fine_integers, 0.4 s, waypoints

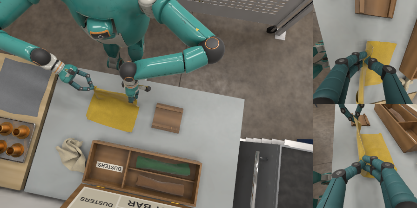R 401 -6 968, 23 74 -63, 97 -19 14, 0, tips 0 -6 144, 12 2 147, -12 1 145. L 407 214 961, 21 0 -98, 98 -1 21, 0, tips 0 5 146, 12 -3 146, -12 -3 148. Base. Camera 558 356 1804, -16 -3 -99, -20 98 0
40077,-627,96780,-18724,-16451,-10184,0,0,-587,14448,1152,225,14652,-1151,109,14543,40655,21365,96130,21183,21014,2236,0,0,498,14590,1152,-257,14641,-1152,-252,14750,0,0,0

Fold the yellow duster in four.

42117,-536,96471,-18738,-16156,-9449,0,0,1750,13015,1151,-1849,13442,-1151,-1521,13531,43880,21740,96081,22126,21235,1077,0,0,-2241,12819,1151,1834,13431,-1151,2055,13420,4,7,0
